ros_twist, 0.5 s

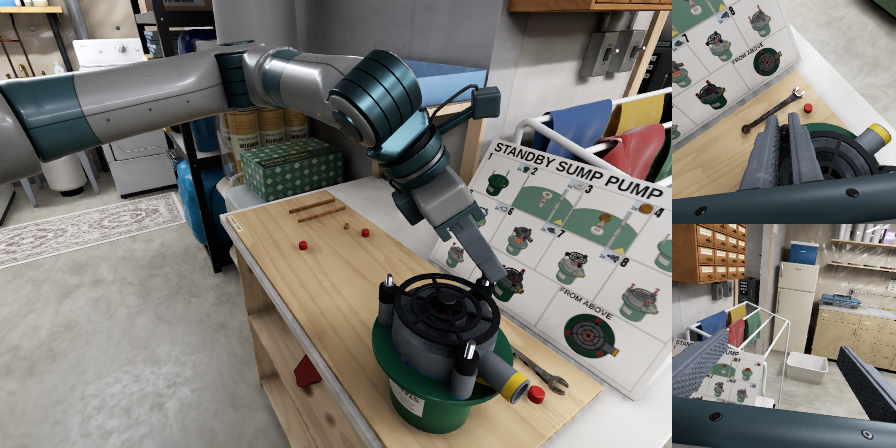R 520 -382 536, 98 19 -7, 18 -98 -3, 128. L 650 -81 217, 53 -29 -80, -48 -88 0, 12. Base. Camera 298 -293 491, 44 74 -50, 86 -52 -1

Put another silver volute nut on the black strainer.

right_twist: {linear: {x: -0.001, y: -0.001, z: 0.000}, angular: {x: 0.00, y: 0.00, z: 0.00}}
right_gripper: {position: 0.128}
left_twist: {linear: {x: 0.000, y: 0.000, z: -0.008}, angular: {x: 0.00, y: 0.00, z: 0.00}}
left_gripper: {position: 0.000}
cmd_vel: {linear: {x: 0.000, y: 0.000}, angular: {z: 0.000}}
